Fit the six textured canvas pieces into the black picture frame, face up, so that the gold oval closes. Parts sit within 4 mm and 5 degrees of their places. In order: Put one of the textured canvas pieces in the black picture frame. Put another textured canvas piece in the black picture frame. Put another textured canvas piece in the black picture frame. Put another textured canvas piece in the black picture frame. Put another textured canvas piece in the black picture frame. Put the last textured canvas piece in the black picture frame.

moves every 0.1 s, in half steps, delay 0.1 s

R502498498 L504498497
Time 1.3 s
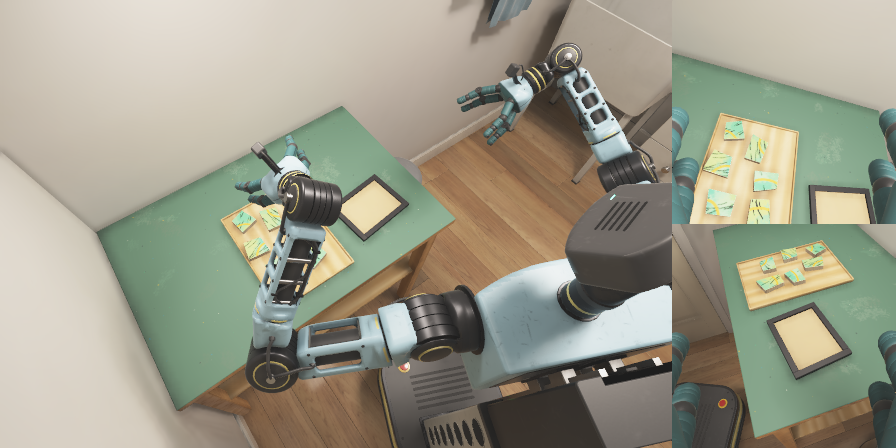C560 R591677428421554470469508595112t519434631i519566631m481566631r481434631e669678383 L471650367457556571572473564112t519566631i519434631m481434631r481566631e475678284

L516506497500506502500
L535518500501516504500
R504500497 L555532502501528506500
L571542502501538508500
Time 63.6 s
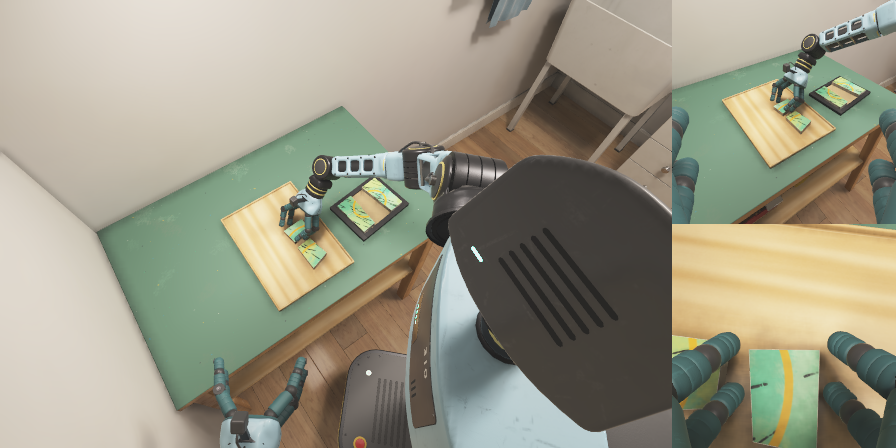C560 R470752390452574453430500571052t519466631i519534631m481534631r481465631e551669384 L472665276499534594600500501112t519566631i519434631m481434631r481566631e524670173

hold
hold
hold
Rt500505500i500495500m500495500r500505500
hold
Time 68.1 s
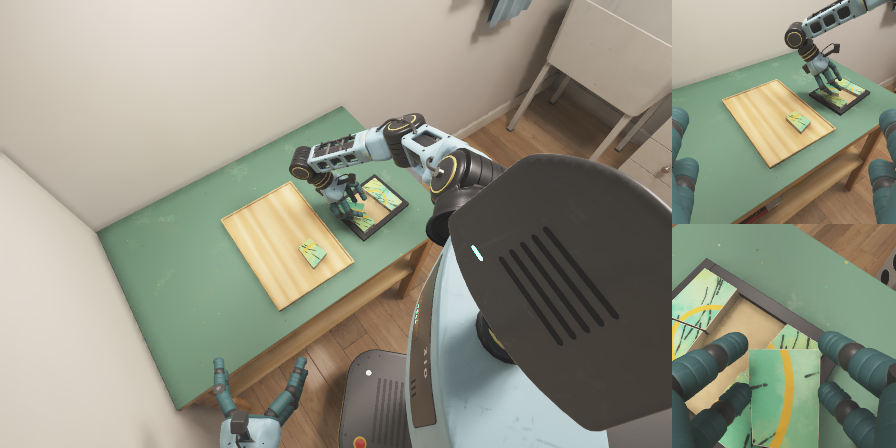C560 R517740403566574488482500402042t519471631i519529631m481530631r481471631e542657392 L472665276499534594600500501112t519566631i519434631m481434631r481566631e524670173

R536504508500454500500
R534506508500454500500r500507499
R534506508500452500500
R534506508500452500500m500492499
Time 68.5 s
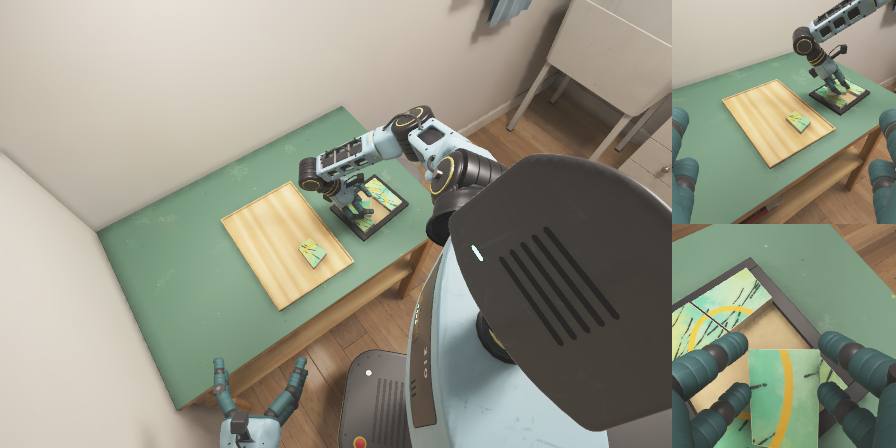C560 R523742405567574507510500401042t519471631i519529631m481530631r481470631e547654394 L472665276499534594600500501112t519566631i519434631m481434631r481566631e524670173

R534508508500452500500
R536508506500452500500
R534510508500452500500m500492499
R534510508500452500500
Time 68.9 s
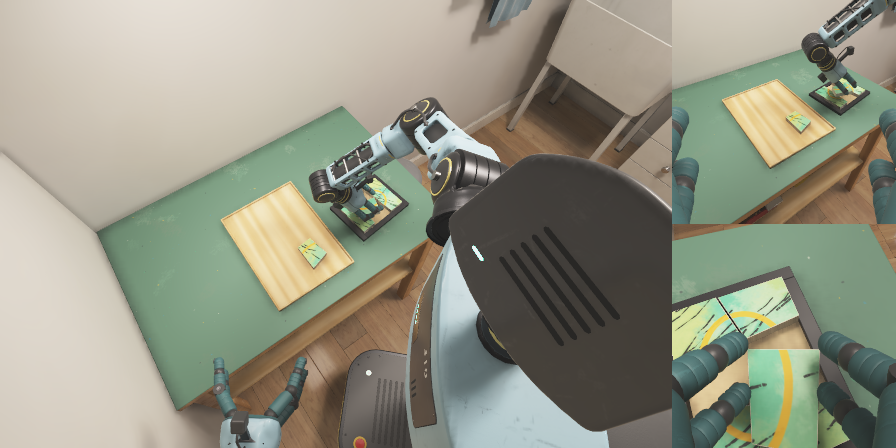C560 R529743407562574526539500408042t519471631i519529631m481530631r481470631e551651396 L472665276499534594600500501112t519566631i519434631m481434631r481566631e524670173

R532512509500454500500
R532512507500456500500
R529512505500458500500r500508500
R525512504500466500500
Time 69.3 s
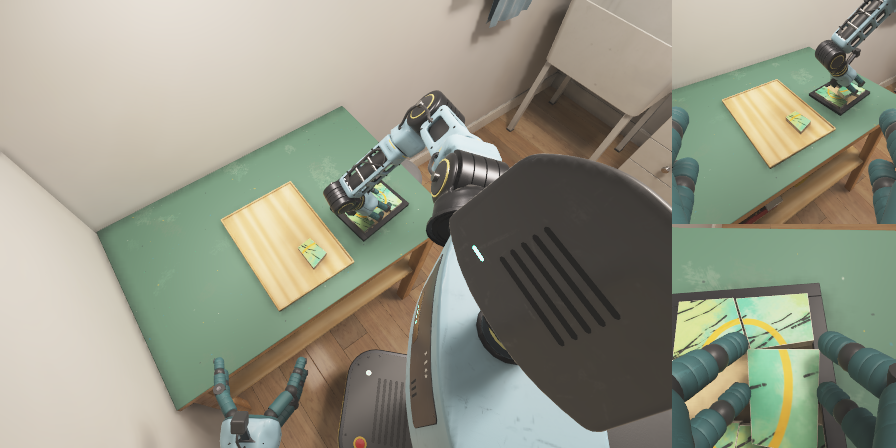C560 R534745409552574542563500422042t519471631i519529631m481530631r481470631e555648398 L472665276499534594600500501112t519566631i519434631m481434631r481566631e524670173

R519510503500476500500m500492499
R511506502
hold
Rr500509498
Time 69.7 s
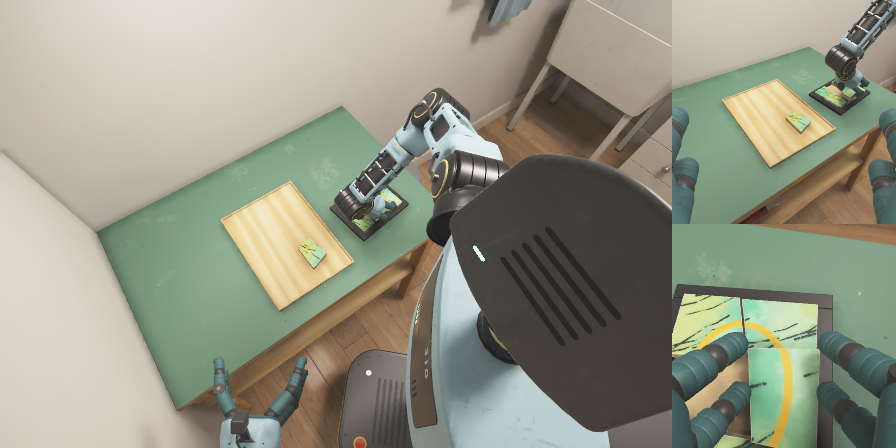C560 R537747410546574549573500432042t519471631i519529631m481530631r481470632e557647399 L472665276499534594600500501112t519566631i519434631m481434631r481566631e524670173

hold
hold
R502500498500498500500
R499502496m500491498r500508498
R499508496
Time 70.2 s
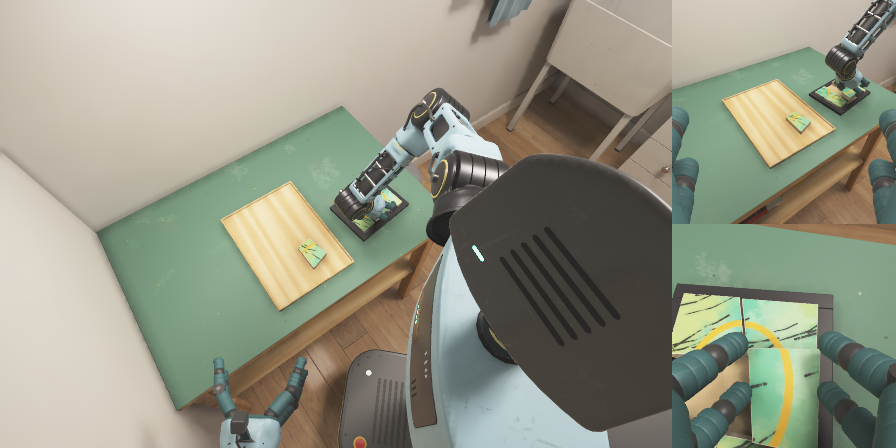C560 R537747410546574549573500432042t519471631i519529631m481530631r481471632e557647399 L472665276499534594600500501112t519566631i519434631m481434631r481566631e524670173

R500514498
R500516500m500491498r500509498
R500514500r500509497
R500510500m500491498
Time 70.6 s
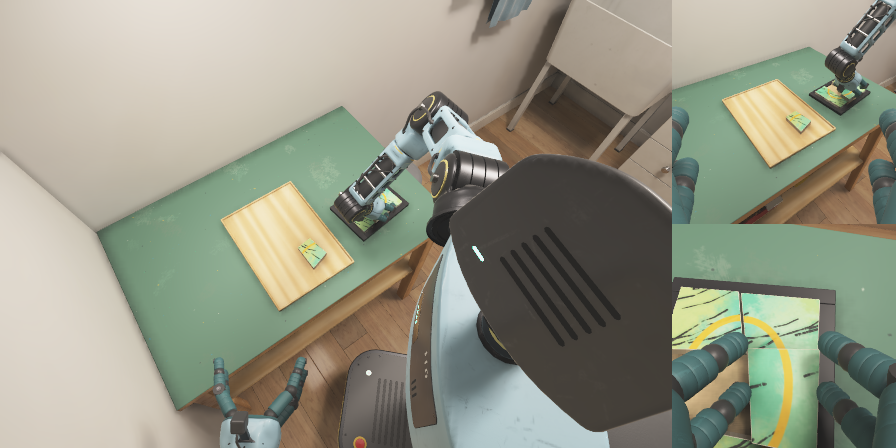C560 R537749410545574549574500433042t519471631i519529631m481529631r481470631e557649398 L472665276499534594600500501112t519566631i519434631m481434631r481566631e524670173

R500508500
R502508498
R503506495
R504504497
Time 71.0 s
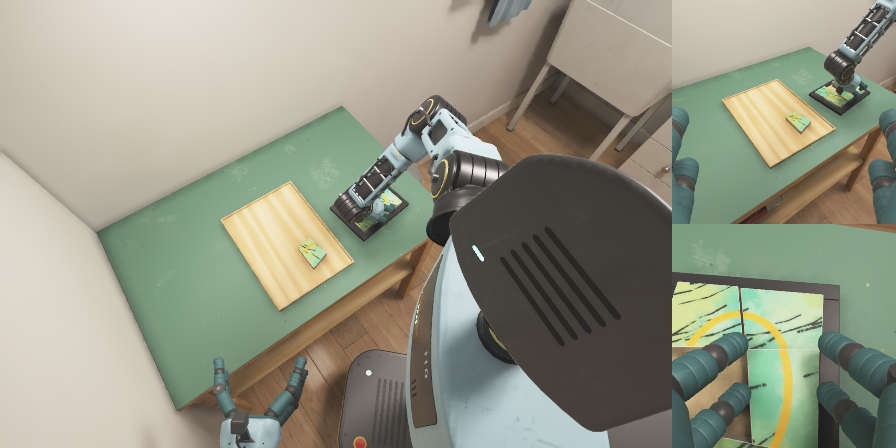C560 R536751410545574550574500433042t519471631i519529631m481529631r481470630e556650397 L472665276499534594600500501112t519566631i519434631m481434631r481566631e524670173

hold
Rr500509499
hold
Rr500510499
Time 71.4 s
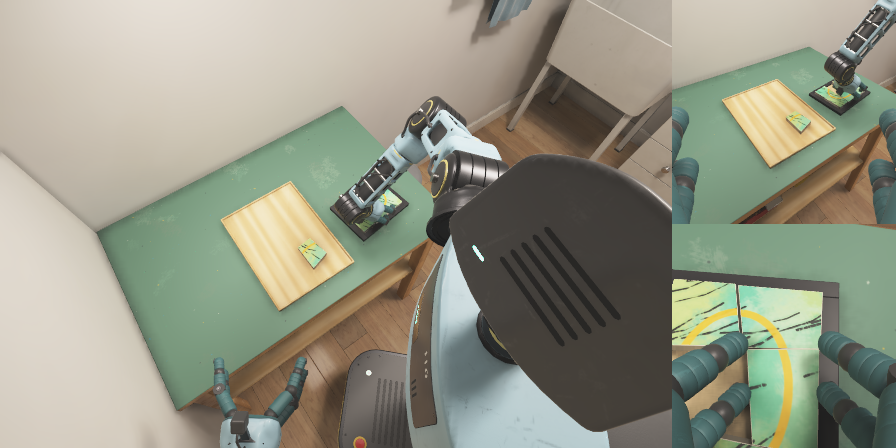C560 R537752410545574549574500433042t519471631i519529631m481529631r481470630e556651397 L472665276499534594600500501112t519566631i519434631m481434631r481566631e524670173

Rt500494500i500506500m500497499r500504500
Rt500482500i500518500m500511500r500490501
Rt500477500i500524500m500521500r500479501
Rm500524500r500476500
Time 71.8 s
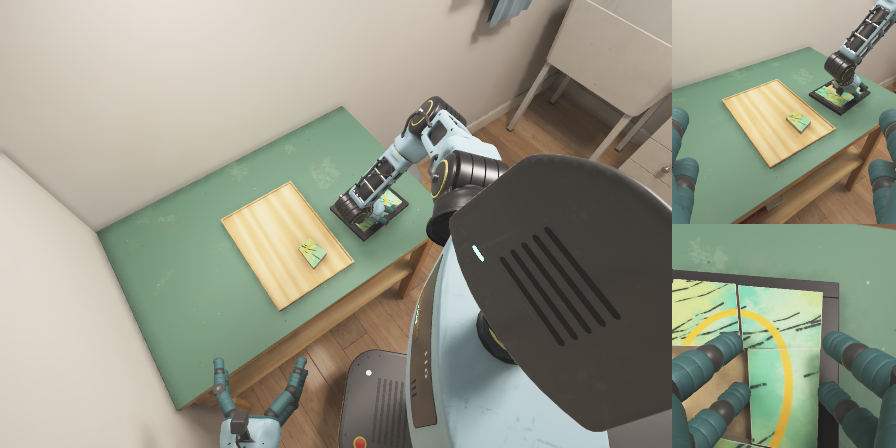C560 R537752410545574549574500433054t519464632i519534632m481531631r481469631e556651397 L472665276499534594600500501112t519566631i519434631m481434631r481566631e524670173

Ri500511499m500516499r500484499
Rm500508499
R502498498
R502492498m500501500
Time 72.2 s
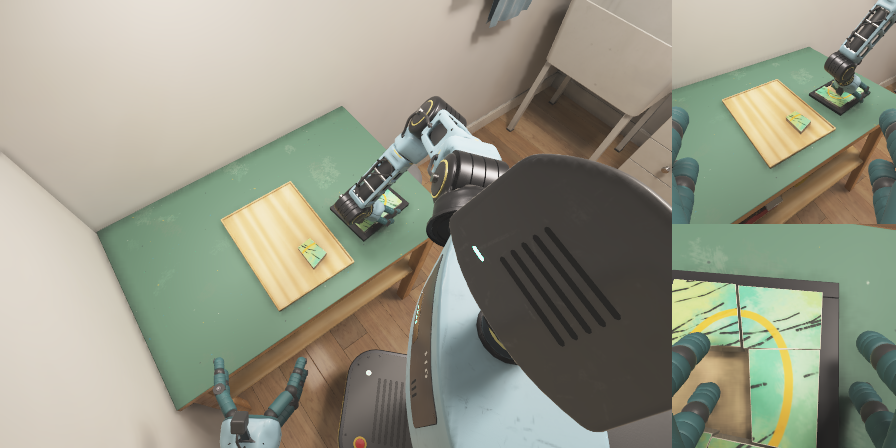C560 R537752410545574549574500433090t519447631i519553631m481553631r481448631e556651397 L472665276499534594600500501112t519566631i519434631m481434631r481566631e524670173

R502482498
R502474498
R499468496
R484466489
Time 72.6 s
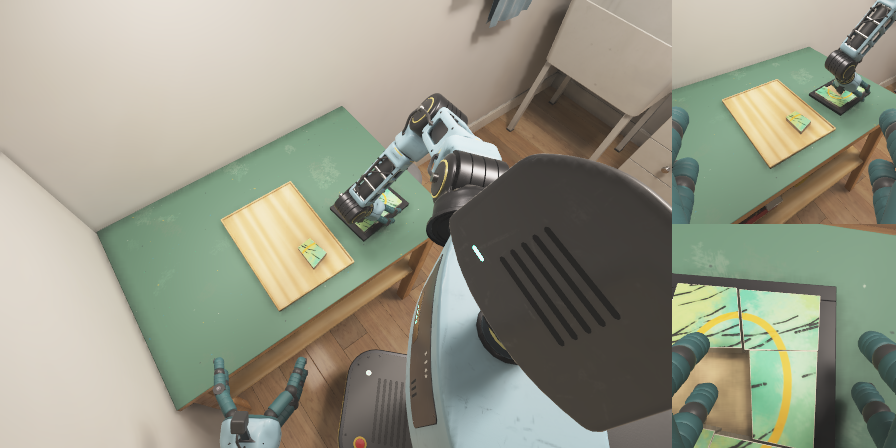C560 R537750410545574549574500433090t519447631i519553631m481554631r481447631e557649398 L472665276499534594600500501112t519566631i519434631m481434631r481566631e524670173

R463466476504500497500
R436466456505500495500
R415466442507500493500
R401472432507500493500
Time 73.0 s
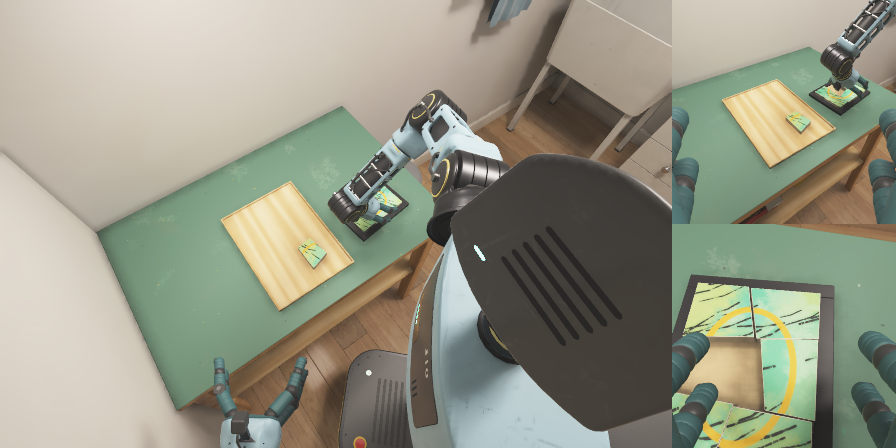C560 R531744407546573550574500433090t519447631i519553631m481554631r481447631e555648398 L472665276499534594600500501112t519566631i519434631m481434631r481566631e524670173

R396478429509500492500e426560458
R396488429509500492500
R396496429509500492500
R398508429509500494500
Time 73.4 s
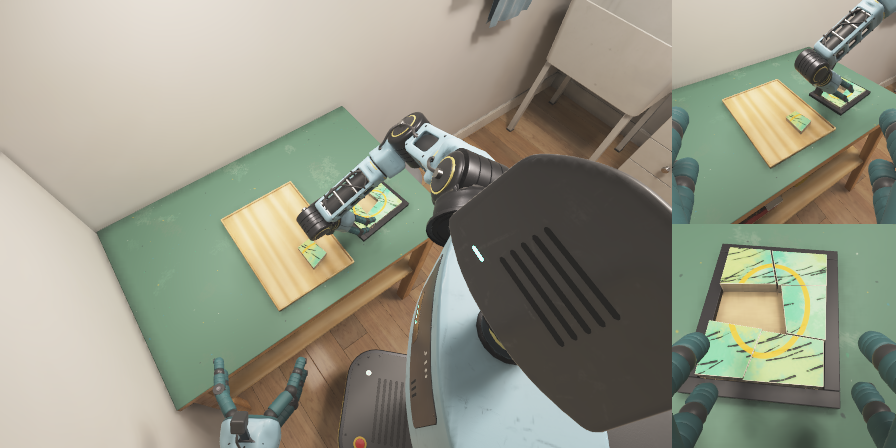C560 R513740395549568554574500432090t519447631i519553631m481554631r481447631e544659391 L472665276499534594600500501112t519566631i519434631m481434631r481566631e524670173

R398516430509500494500
R403524434509498494500
R410528439507498495500
R430528449506498497500
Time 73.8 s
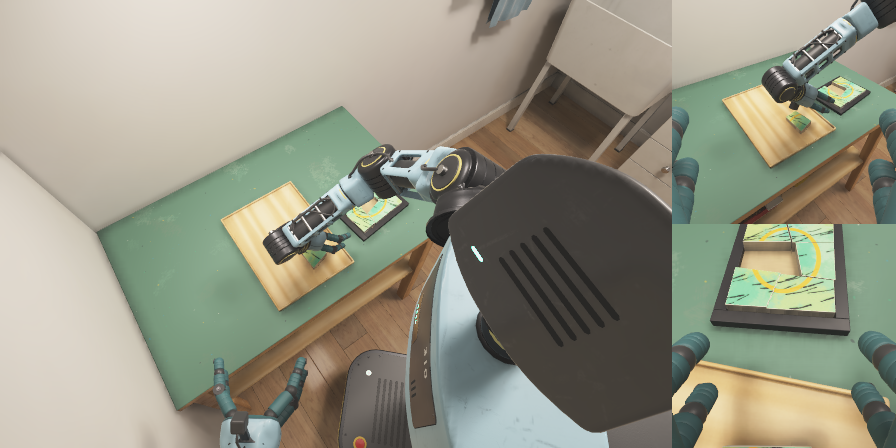C560 R496742383553563557573500432090t519447631i519553631m481554631r481447631e527668377 L472665276499534594600500501112t519566631i519434631m481434631r481566631e524670173

R449526464
R474518480
hold
hold
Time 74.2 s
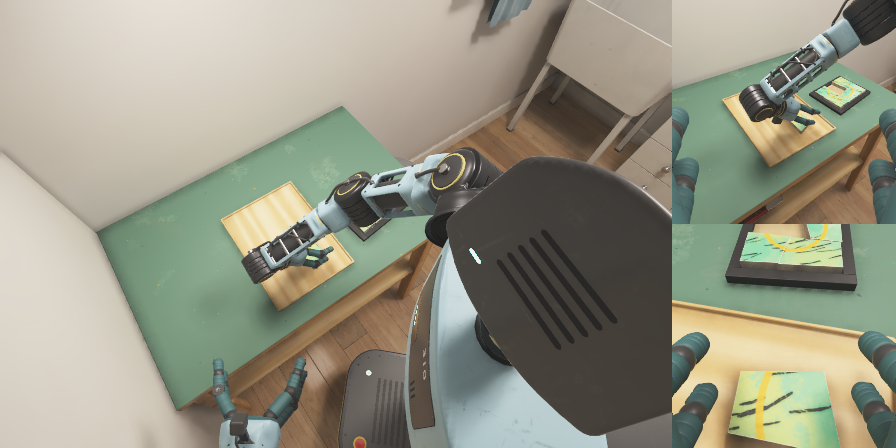C560 R485747375554560559574500432090t519447631i519553631m481554631r481447631e516670363 L472665276499534594600500501112t519566631i519434631m481434631r481566631e524670173

R502500502
R502500502500500500500
hold
hold
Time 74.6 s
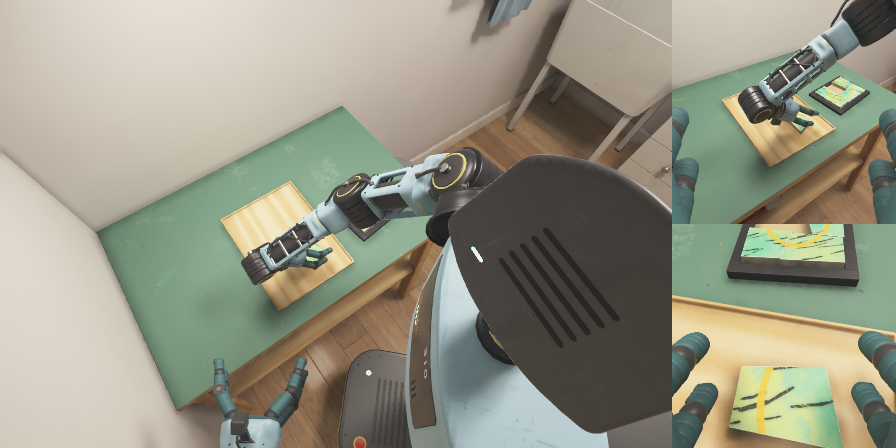C560 R485747375553561559574500433090t519447631i519553631m481554631r481447631e516670362 L472665276499534594600500501112t519566631i519434631m481434631r481566631e524670173

R500508500
R500516500
R500522500
R500524500
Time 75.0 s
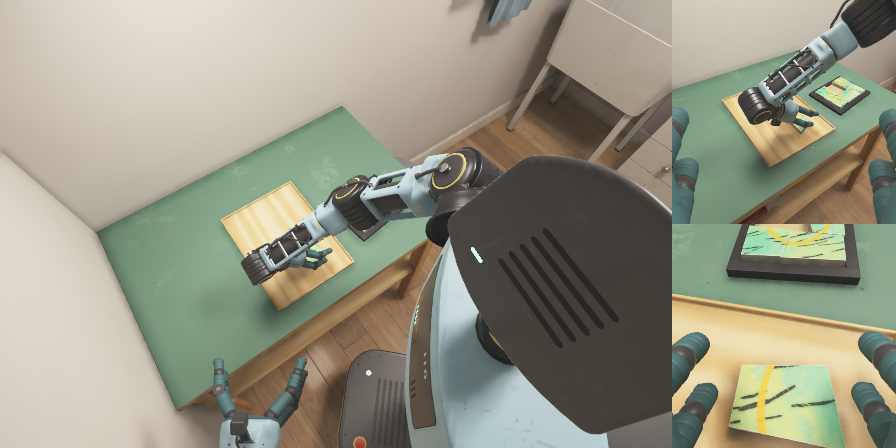C560 R485748375554561559574500433090t519447631i519553631m481554631r481447631e515671361 L472665276499534594600500501112t519566631i519434631m481434631r481566631e524670173

R502520500
R502514500
hold
hold
